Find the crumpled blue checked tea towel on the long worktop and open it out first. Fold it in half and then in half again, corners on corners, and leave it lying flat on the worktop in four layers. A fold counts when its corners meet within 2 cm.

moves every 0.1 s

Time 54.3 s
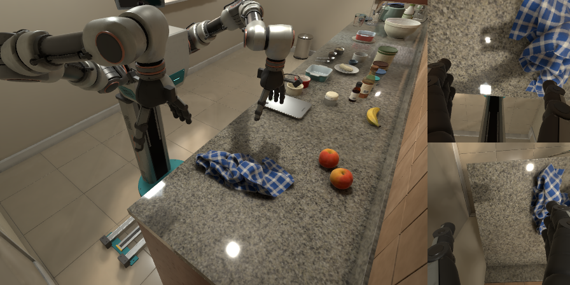C541 R468591365500600500560500580126t500425645i523574647m500574647r477574647e389553383 L550614428500600500440500420126t500576645i523426647m500426647r477426647e533555512

hold
R500498500 L500498500
R500493500e500493500 L500493500e500493500
R500486500e500485500 L500486500e500485500
R500480500e500480500 L500480500e500480500
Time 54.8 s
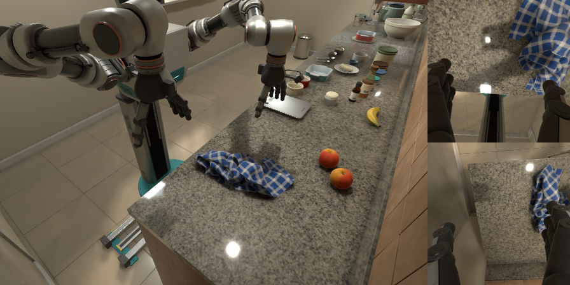C541 R468586365500600500560500580126t500425645i523574647m500574647r477574647e389549383 L550610428500600500440500420126t500576645i523426647m500426647r477426647e533552512

R500475501e501478501 L499475500e499479500
R500475500e501478501 L500475500e499479500
R500478500e500479500 L500479500e500479500
R500479500e500479500 L500479500e500479500
R500479500e500479500 L500479500e500479500
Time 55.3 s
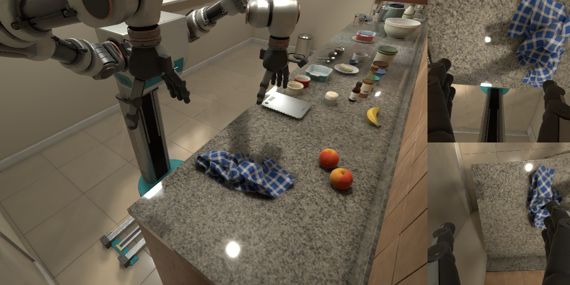C541 R468573365500600500560500580126t500425645i523574647m500574647r477574647e390537383 L550597428500600500440500420126t500576645i523426647m500426647r477426647e532540512

R500480500e500480500 L500480500e500479500
R500479500e500479500 L500480500e500479500
R500479500e500479500 L500479500e500479500
R500480500e500479500 L500479500e500479500
R500480500e500480500 L500480500e500479500
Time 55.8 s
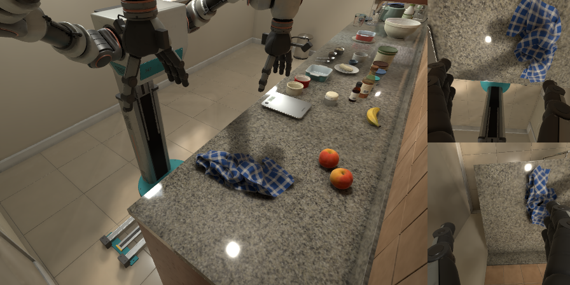C541 R468562365500600500560500580126t500425645i523574647m500574647r477574647e390526383 L550585428500600500440500420126t500576645i523426647m500426647r477426647e532529512

R500480500e500480500 L500481500e501480500
R500485500e499481499 L500484500e502481500
R500492500e498487499 L500491500e502486500
hold
hold
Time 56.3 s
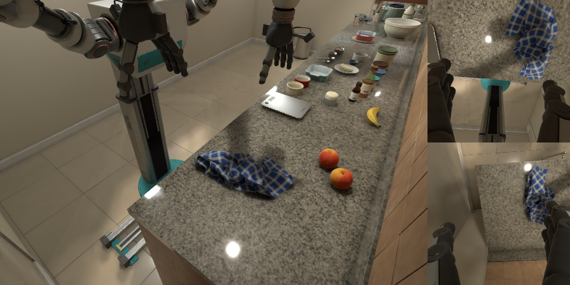C541 R468557366500600500560500580126t500425645i523574647m500574647r477574647e389518383 L550580428500600500440500420126t500576645i523426647m500426647r477426647e533521512

hold
hold
hold
Li500499500r500499500
R500499500 Li500492496r500492496
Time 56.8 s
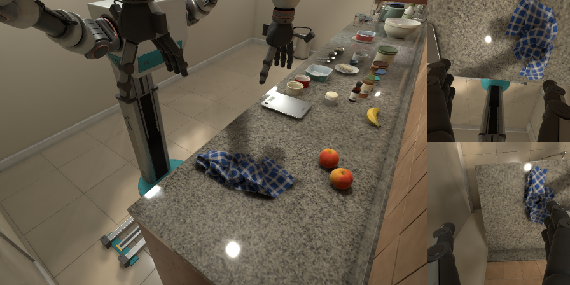C541 R468557366500600500560500580126t500425645i523574647m500574647r477574647e389518383 L550580428500600500440500420126t500576645i523426647m500426647r477426647e533521512

Li500483492r500483492
Li500481489r500481489
hold
Li500490492r500490492
Li500489491r500489491
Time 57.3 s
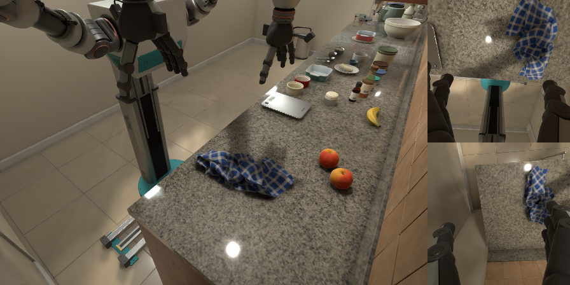C541 R468556365500600500560500580126t500425645i523574647m500574647r477574647e389518383 L550580428500600500440500420126t500576645i523406636m500426647r477406636e533521512

Li500492494r500492494
hold
Ri500502499r500502499 Li500498498r500498498
Ri500509496r500509496
Ri500514493r500514493
Ri500523487r500523487
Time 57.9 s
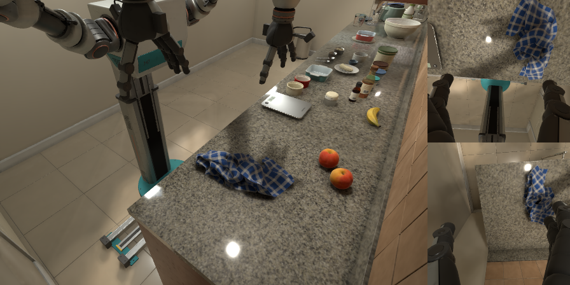C541 R468556365500600500560500580126t500425645i523583642m500574647r477583642e389518383 L550580428500600500440500420126t500576645i523398629m500426647r477398629e533521512

Ri500516490r500516490
Ri500513491r500513491
Ri500509493r500509493
hold
hold
hold
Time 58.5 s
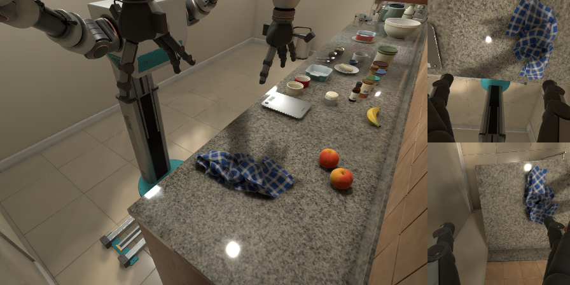C541 R468556365500600500560500580126t500424645i523602630m500574647r477602630e389518383 L550580428500600500440500420126t500576645i523398629m500426647r477398629e533521512

L501499500500501499500
L503499498499503496500
L505498496498505494500
L506496495497507491500
L507494494496509488500
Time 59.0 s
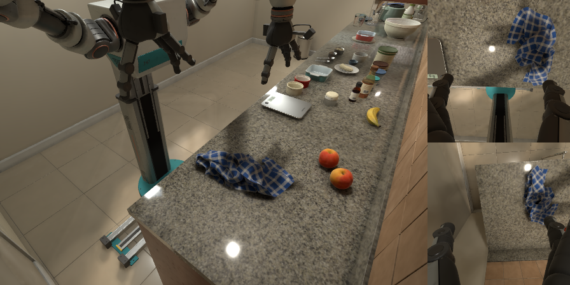C541 R468556365500600500560500580126t500424645i523601630m500574647r477601630e389518383 L552579426511599496433505426126t500576645i523398629m500426647r477398629e532519513

L508492492496512486500
L508491489495515484500
L506488486494518482500e499491508
L502485484494521480500e500490510
L498483482494524478500e499489510
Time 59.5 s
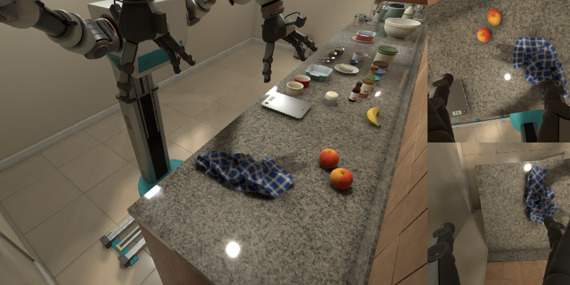C541 R468556365500600500560500580126t500424645i523601630m500574647r477601630e389518383 L556572418539590478417524450126t500576645i523398629m500426647r477398629e531514516

L493481479494527477500
L486481477494531477500
L480482476494533478500
L476484476494535479500
L474485477493536480500
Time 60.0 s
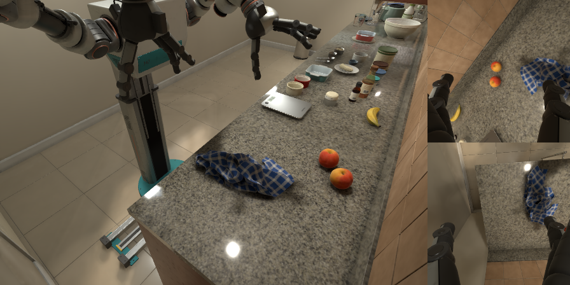C541 R468556365500600500560500580126t500424645i523601630m500574647r477601630e389518383 L546562405547566441418557499126t500576645i523398629m500426647r477398629e532510522

L471487479492536480500
L470488482491537481500e524517514
L470489486491537481500e529524515
L471492492490536480500e530529516
L470495500489535479500e530533517
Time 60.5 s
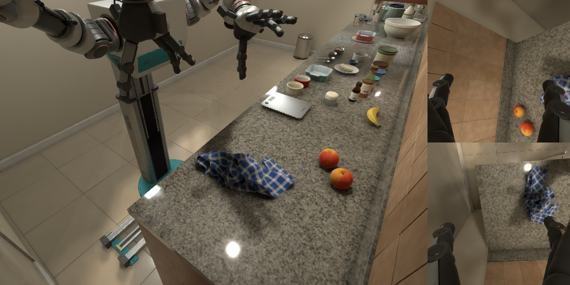C541 R468557365500600500560500580126t500424645i523601630m500574647r477601630e389518383 L528555397516541410458585531126t500576645i523398629m500426647r477398629e543518529

L470499508489534477500e529535519
L470504516489534475500e528537520
L470511523489533473500e526539521
L471520530490532472500e524541522
L472528536491531471500e521540523
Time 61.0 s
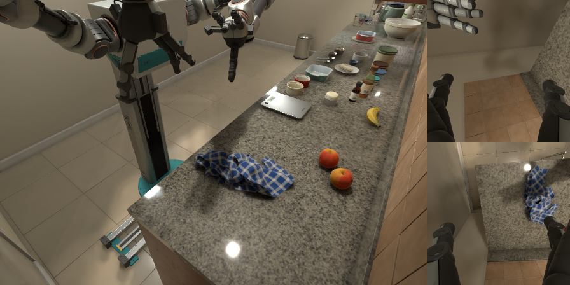C541 R468556365500600500560500580126t500424645i523601630m500574647r477601630e389518383 L510561409474526407524595520126t500576645i523398629m500426647r477398629e557536540

L473535541491531470500e517538523
L471542545492531469500e514536522
L470549548495531469500e512533521
L467551552497531470500e508530516
L468554554500531471500e506526513
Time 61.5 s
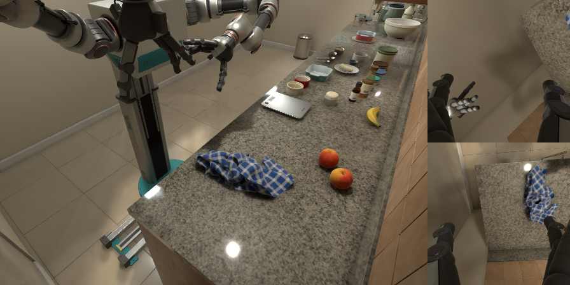C541 R468556366500600500560500580126t500424645i523601630m500574647r477601630e389518383 L494583433446537425570569484126t500576645i523398629m500426647r477398629e564553551

L471555555503531471500e504522508
L478554554506529470500e502519502
L488552551507526469500e501515499
L500549545508522468500e500514495
L511542537508517468500e499512494
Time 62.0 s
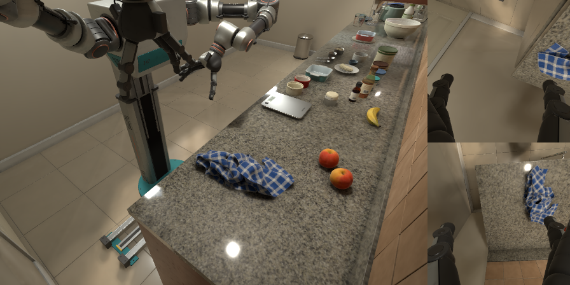C541 R468556365500600500560500580126t500424645i523601630m500574647r477601630e389518383 L485614465451578460581523445126t500576645i523398629m500426647r477398629e565563553

L521535529507512468500e500508493
L528528521505508469500e499508492
Re500499499 L532519513503504471500e499506492
Re500500499 L533513508502501473500e499508492
L533506504500499475500e499505493
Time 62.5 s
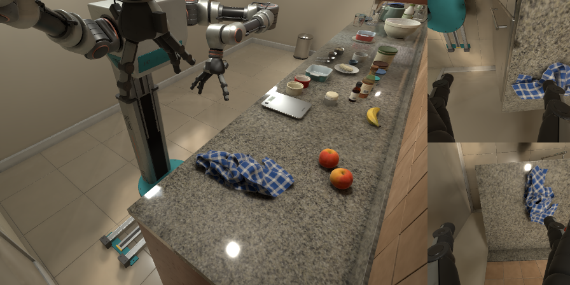C541 R468556365500600500560500580126t500424645i523601630m500574647r477601630e389518383 L500626473491594468576486437126t500576645i523398629m500426647r477398629e564568551

L532502501499497478500e499504494
L529498500498496480500e499507495
L525495499498495483500e500506495
L521494499498495487500e499504496
L516495499498496489500e499502495
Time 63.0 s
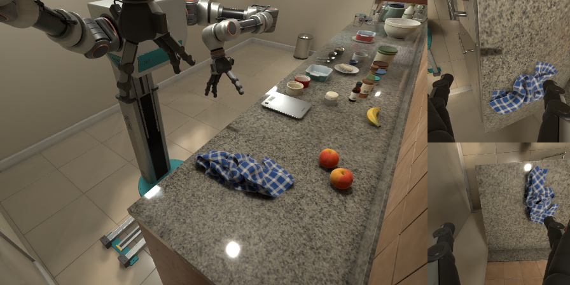C541 R468556365500600500560500580126t500424645i523601630m500574647r477601630e389518383 L517624473527589464570456443126t500576645i523398629m500426647r477398629e564571549

L512495499498496492500e499502496
L508497500498497495500e500501499
L504498500499499497500e500499499
L501499500e500501499
hold
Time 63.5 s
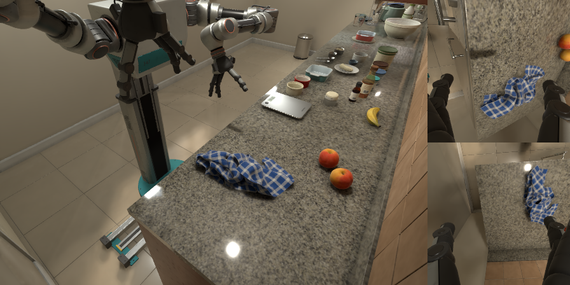C541 R468556366500600500560500580126t500424645i523601630m500574647r477601630e389519383 L520623473534587463568450446126t500576645i523398629m500426647r477398629e564572549

hold
hold
B500498500
B500489500
B500475499
B499461498
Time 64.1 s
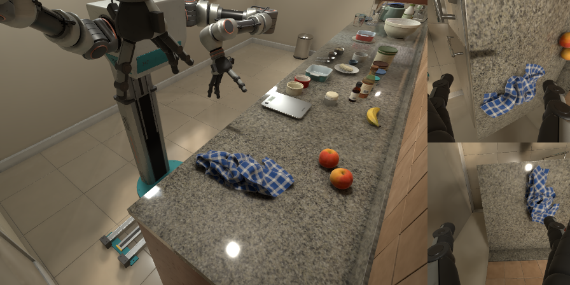C541 R466556363500600499560501580126t500424645i523601630m500574647r477601630e386518379 L518623471533587463569450447126t500576645i523398629m500426647r477398629e561572544

B499451498
B500443498
L499500498 B499440498
B499441498
B500446498
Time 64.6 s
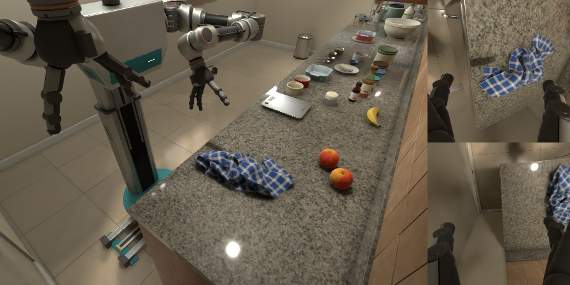C541 R445557337500600500561500579126t500424645i523601630m500574647r477601630e367518356 L498623444534587463568450446126t500576645i523398629m500426647r477398629e543572520

B500453498
B500465498
B500478499
hold
hold
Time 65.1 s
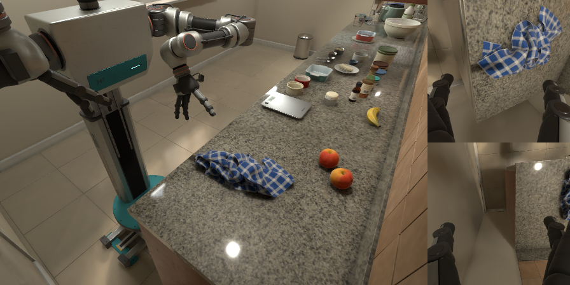C541 R433557323500600500561499579126t500424645i523601630m500574647r477601630e355519342 L487623430534587463567451445126t500576645i523398629m500426647r477398629e532572505

hold
hold
hold
hold
hold
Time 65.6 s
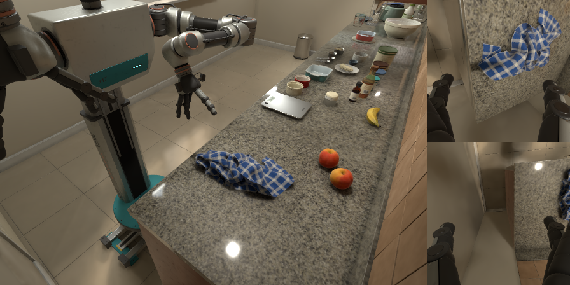C541 R434557324500600500561500579126t500424645i523601630m500574647r477601630e356518343 L488623431533587463568450445126t500576645i523398629m500426647r477398629e533572506

hold
hold
hold
R503503502500495499500t500503500m500497500 Lt500497500m500503500
R506506505500488499500t500509500m500491500 L499502499t500491500m500509500
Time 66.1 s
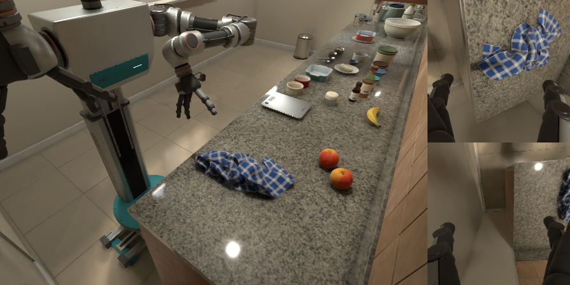C541 R435557325501600500559500581126t500425645i523601630m500573647r477601630e356519343 L488623431533587463568450445126t500575645i523398629m500427647r477398629e533572506

R513511511499478498500t500512500m500488500 L500504501t500488500m500512500
R520515517498468497500t500511500m500489500 L500505502t500489500m500511500
R525518521498460496500t500509499m500489499 L501506502t500491500m500511500
R527521523497455496500t500507499m500489499e512507496 L500506502t500493500m500511500
R528523524496453496500t500506500m500489500e514506497 L499507501t500494500m500510500
